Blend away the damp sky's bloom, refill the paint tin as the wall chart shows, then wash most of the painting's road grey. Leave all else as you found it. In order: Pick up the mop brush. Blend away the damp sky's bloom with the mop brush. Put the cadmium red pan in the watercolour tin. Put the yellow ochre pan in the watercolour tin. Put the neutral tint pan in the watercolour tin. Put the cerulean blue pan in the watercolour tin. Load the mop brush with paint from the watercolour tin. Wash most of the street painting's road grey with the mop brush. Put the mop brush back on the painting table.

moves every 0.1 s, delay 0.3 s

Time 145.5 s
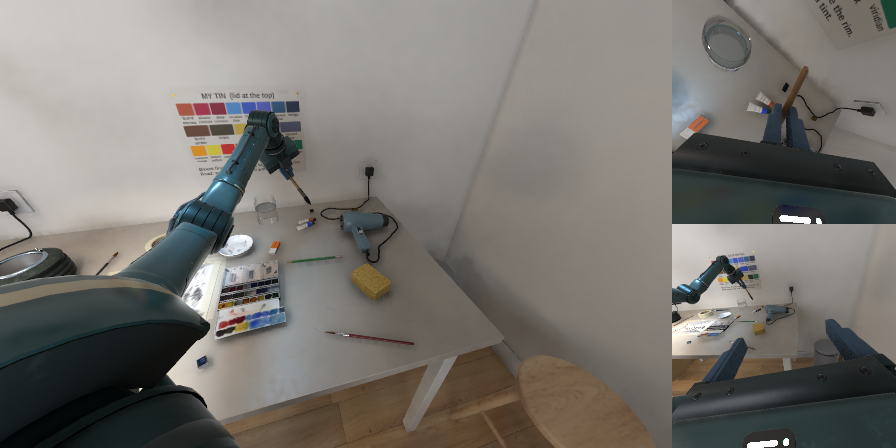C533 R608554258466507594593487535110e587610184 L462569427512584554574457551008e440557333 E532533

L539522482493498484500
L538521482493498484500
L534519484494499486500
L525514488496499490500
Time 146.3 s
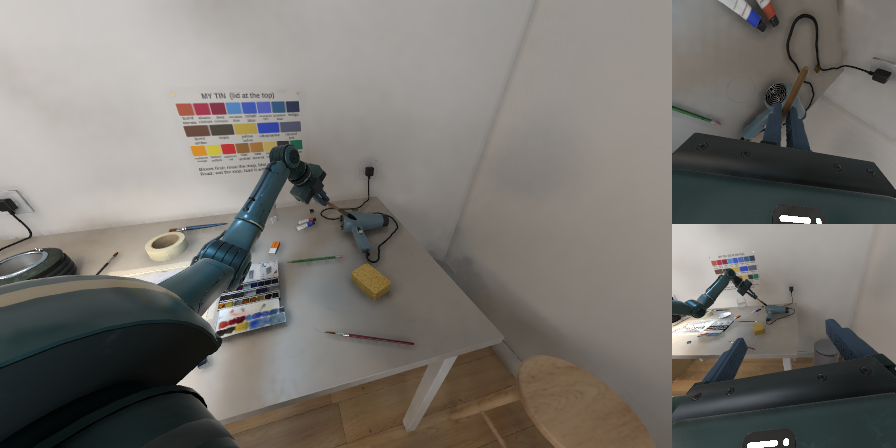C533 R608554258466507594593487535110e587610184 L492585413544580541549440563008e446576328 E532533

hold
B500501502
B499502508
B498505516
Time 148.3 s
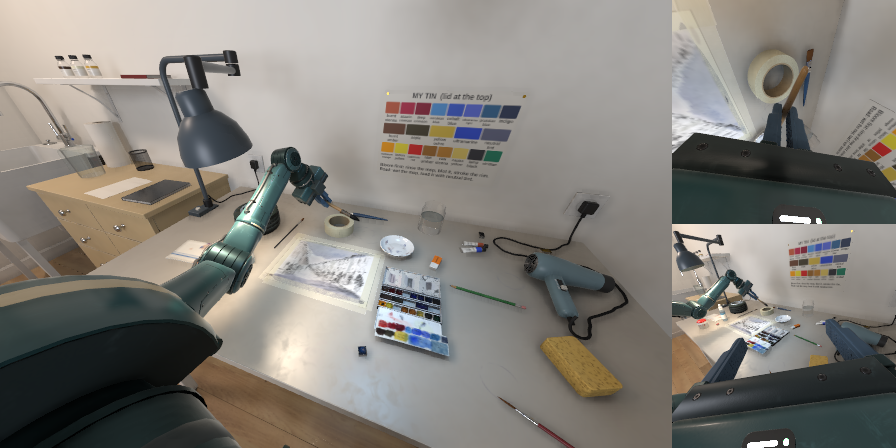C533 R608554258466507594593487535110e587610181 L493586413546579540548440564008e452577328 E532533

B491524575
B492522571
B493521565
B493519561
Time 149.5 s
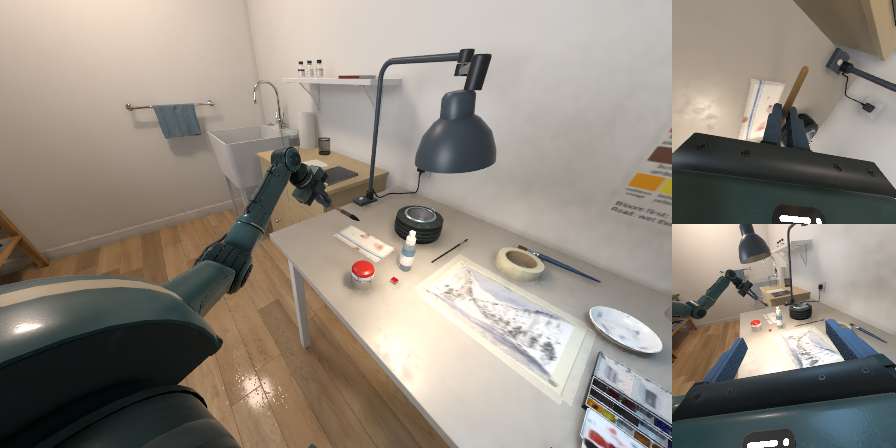C533 R608554258466507594593487535110e587610183 L493586413546579540548440564008e449577328 E532533

hold
hold
hold
hold
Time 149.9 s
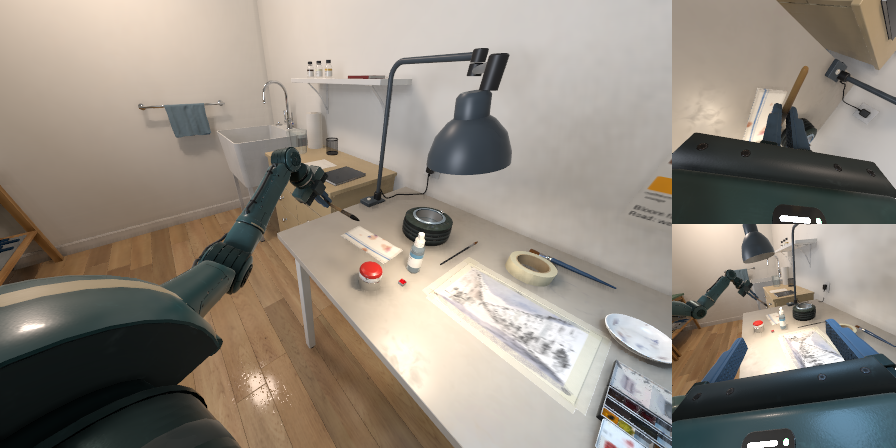C533 R608554258466507594593487535110e587610184 L493586413546579540548440564008e447577327 E532533

L504503499500499500500
L508507497500498499500
L515514495499497499500
L522519493498495498500
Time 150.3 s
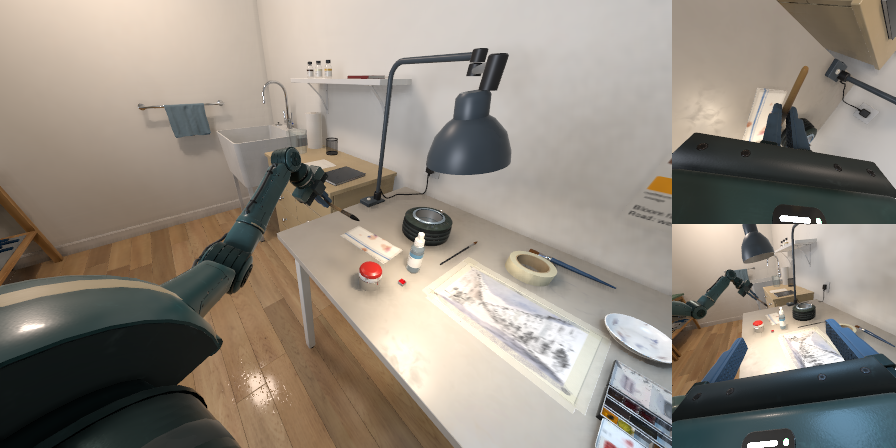C533 R608554258466507594593487535110e587610184 L493586413546579541548440564008e447577327 E532533

L529523492498494498500
L531526490498494498500
L528523491499495498500
L522518493499496498500
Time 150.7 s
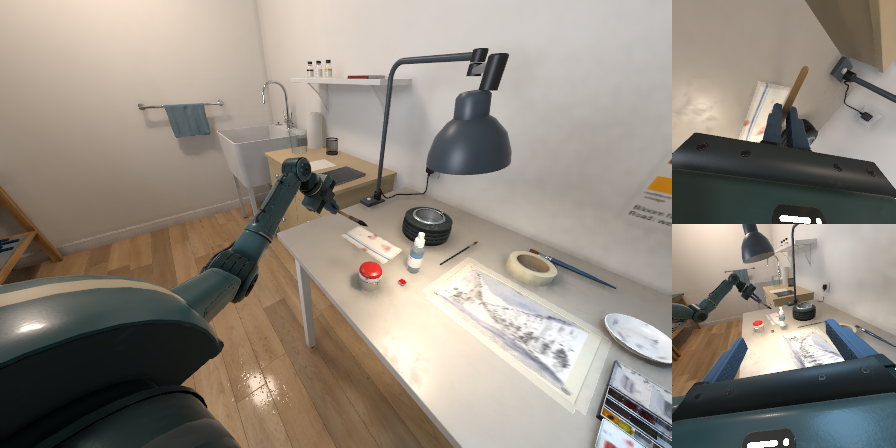C533 R608554258466507594593487535110e587610184 L501593410545579542543440568008e450581325 E532533

L513511495499497498500
L506507495500498499500
hold
hold
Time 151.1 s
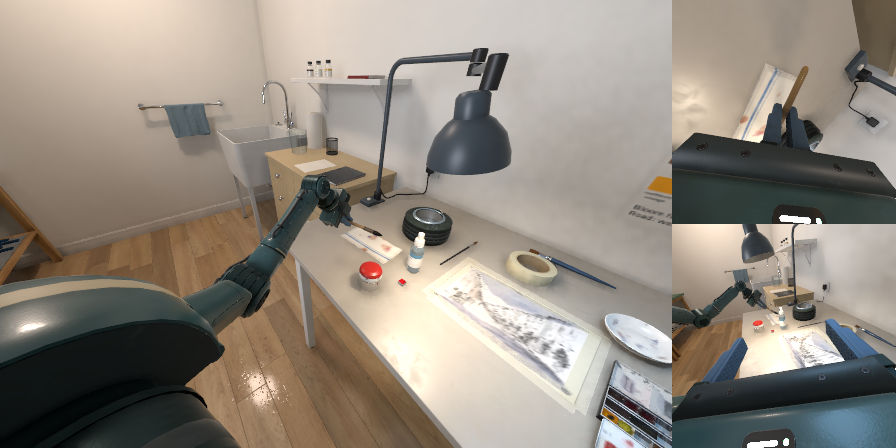C533 R608554258466507594593487535110e587610184 L512602407544578543536440571008e456587322 E532533

L500500500
hold
L500501500
L499507500
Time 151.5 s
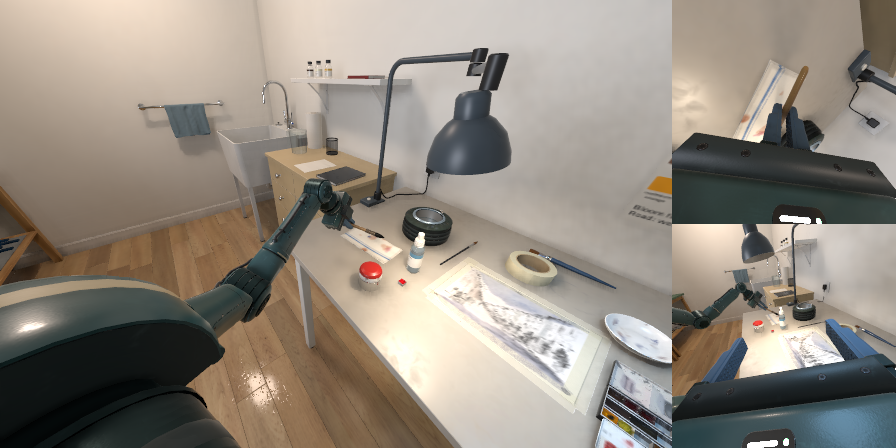C533 R608554258466507594593487535110e587610184 L513603406544578544535440572008e456589321 E532533

L499513500
L499515500
L498513501
L497509501
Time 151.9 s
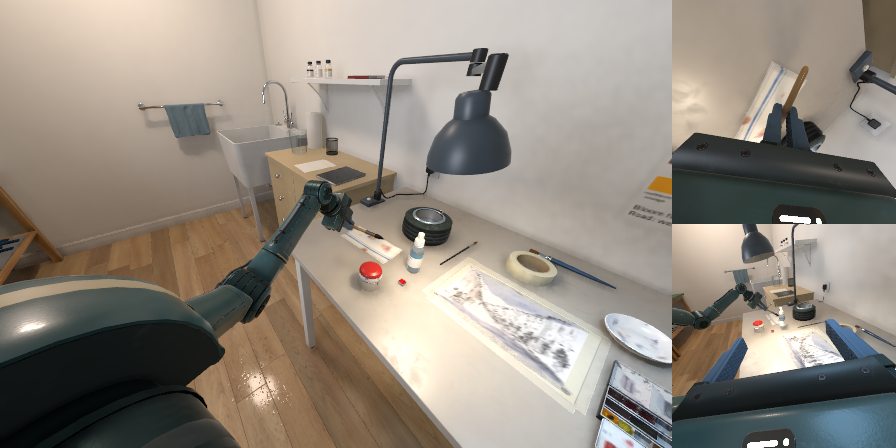C533 R608554258466507594593487535110e587610184 L513605406544578544535440572008e456589320 E532533

L496504501
L495501501
L496501500
L496501500
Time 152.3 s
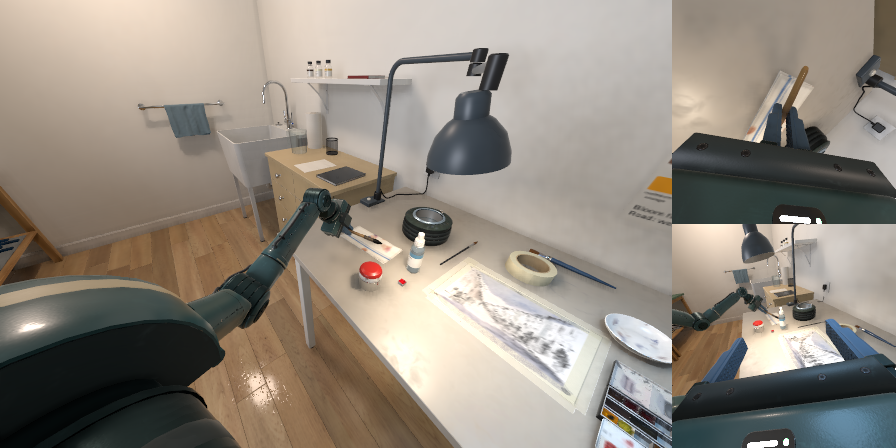C533 R608554258466507594593487535110e587610184 L512610406545578544535440572008e455591319 E532533

L496501501
L495501501
L495502501
L495502501
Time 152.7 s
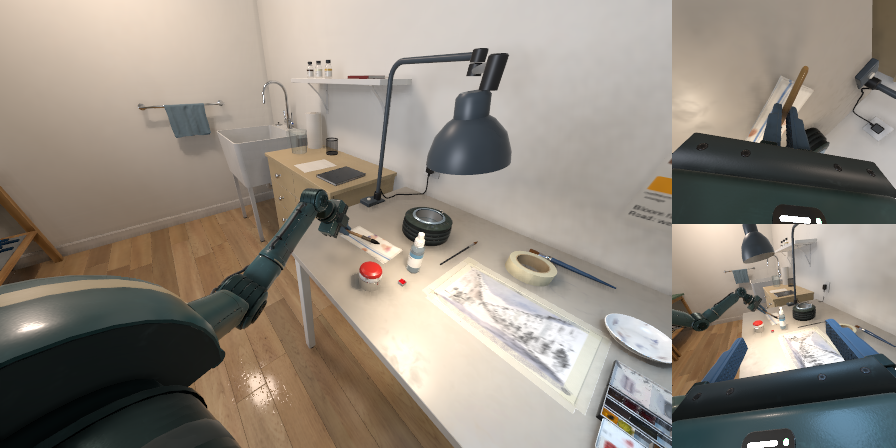C533 R608554258466507594593487535110e587610184 L510610407545578544535439572008e454591319 E532533

L495502501
L495502501
L496502501
L496502501
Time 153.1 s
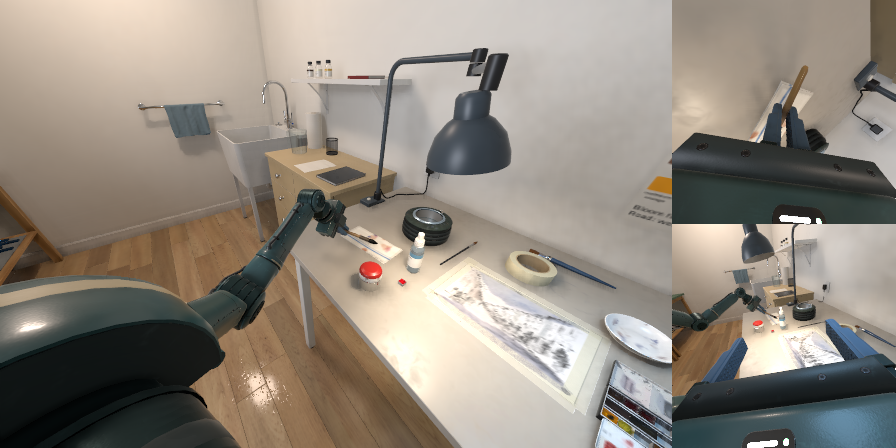C533 R608554258466507594593487535110e587610184 L508610407545578544535439572008e453592318 E532533

L495502501
L495501501
L496501501
L496501501
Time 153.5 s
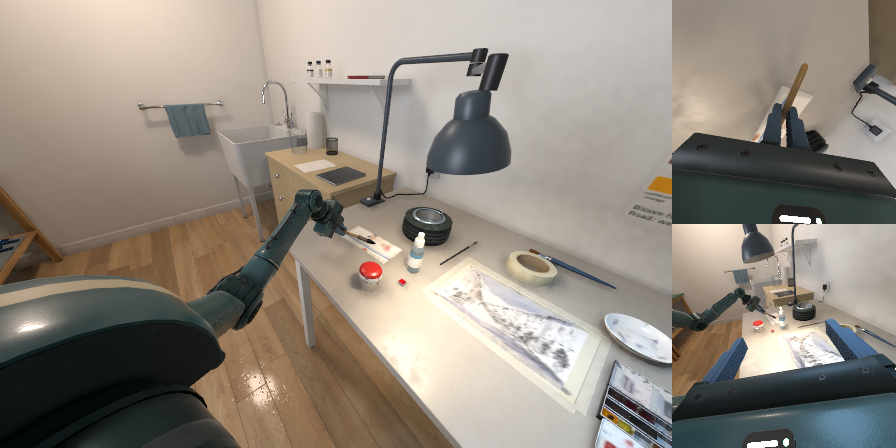C533 R608554258466507594593487535110e587610184 L506611407545578544534439572008e452592318 E532533

L496502501
L496502501
L496502501
hold
